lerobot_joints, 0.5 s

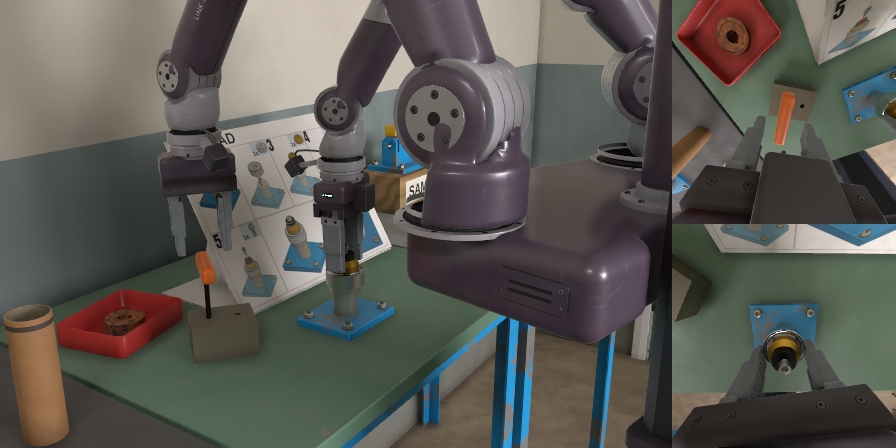R joints -38 32 29 89 0 31 -165, 381 60 101, -1 -1 -100, 38 -92 0, 50. L joints 12 22 26 98 1 34 -37, 435 266 160, 0 -1 -100, -41 -91 1, 50. Torso joints 788. Base. Camera -374 733 456, 72 -63 -29, -66 -75 -2
{"right_j1.pos": -37.8, "right_j2.pos": 32.4, "right_j3.pos": 28.8, "right_j4.pos": 88.6, "right_j5.pos": -0.1, "right_j6.pos": 30.9, "right_j7.pos": -164.5, "right_grip.pos": 54, "left_j1.pos": 11.8, "left_j2.pos": 22.3, "left_j3.pos": 25.8, "left_j4.pos": 97.8, "left_j5.pos": 0.6, "left_j6.pos": 34.4, "left_j7.pos": -36.7, "left_grip.pos": 53, "t1.pos": 788.4, "forward.pos": 0.0, "left.pos": 0.0, "turn_left.pos": 0.0}

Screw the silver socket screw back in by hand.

{"right_j1.pos": -37.9, "right_j2.pos": 29.0, "right_j3.pos": 27.4, "right_j4.pos": 90.0, "right_j5.pos": 0.0, "right_j6.pos": 34.3, "right_j7.pos": -164.4, "right_grip.pos": 54, "left_j1.pos": 11.8, "left_j2.pos": 22.3, "left_j3.pos": 25.8, "left_j4.pos": 97.7, "left_j5.pos": 0.6, "left_j6.pos": 34.4, "left_j7.pos": -36.7, "left_grip.pos": 53, "t1.pos": 788.4, "forward.pos": 0.1, "left.pos": 0.0, "turn_left.pos": 0.0}
